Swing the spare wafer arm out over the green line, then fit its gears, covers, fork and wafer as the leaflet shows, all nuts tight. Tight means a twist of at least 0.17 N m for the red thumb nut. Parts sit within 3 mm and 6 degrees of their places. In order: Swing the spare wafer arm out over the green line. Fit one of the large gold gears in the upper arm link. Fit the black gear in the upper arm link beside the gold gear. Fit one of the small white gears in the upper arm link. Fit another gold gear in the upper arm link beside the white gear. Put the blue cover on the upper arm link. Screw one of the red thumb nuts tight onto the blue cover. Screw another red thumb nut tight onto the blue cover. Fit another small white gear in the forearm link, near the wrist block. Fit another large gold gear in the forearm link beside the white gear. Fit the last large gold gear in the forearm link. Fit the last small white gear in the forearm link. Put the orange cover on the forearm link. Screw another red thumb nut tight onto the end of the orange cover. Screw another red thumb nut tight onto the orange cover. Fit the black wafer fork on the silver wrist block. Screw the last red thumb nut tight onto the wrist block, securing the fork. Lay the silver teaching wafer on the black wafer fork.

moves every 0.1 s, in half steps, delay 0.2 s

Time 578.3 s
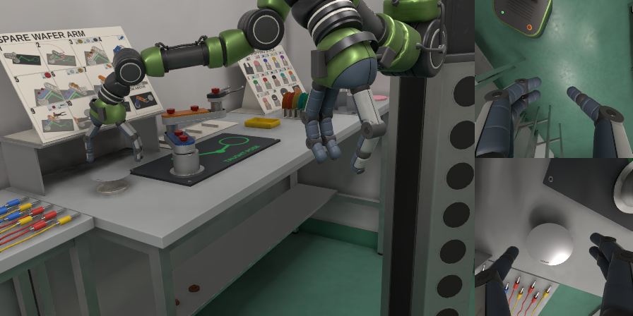C517 R417581522500600501600500495112t500435645i512563647m488564647e515505543 L533543383500600500546500411040t500529645i512472646m488472647e582517456

R493506494
hold
hold
hold
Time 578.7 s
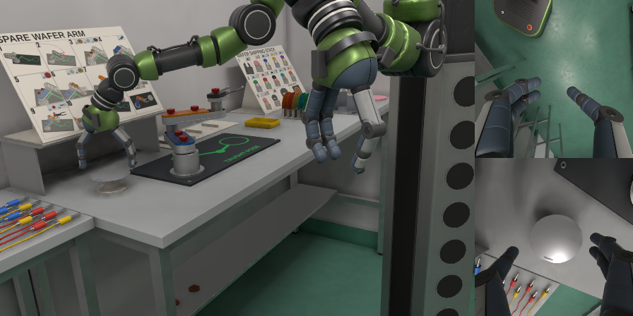C517 R415583520500600500600500499112t500435645i512563647m488564647e513503543 L534543383500600500546500411040t500529645i512472646m488472647e582517457

R501498502500498500500
hold
hold
R503500501
hold
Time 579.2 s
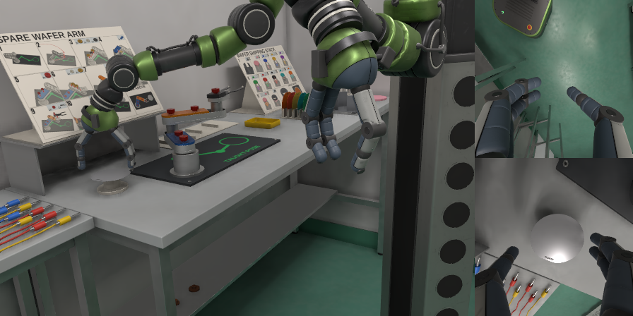C517 R415583520500600500600500500112t500435645i512563647m488564647e512503543 L534543383500600500546500411040t500529645i512472646m488472647e582517456

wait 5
R504512500501496502500
R506526500501494502500
R506540500
R504544499500496500500
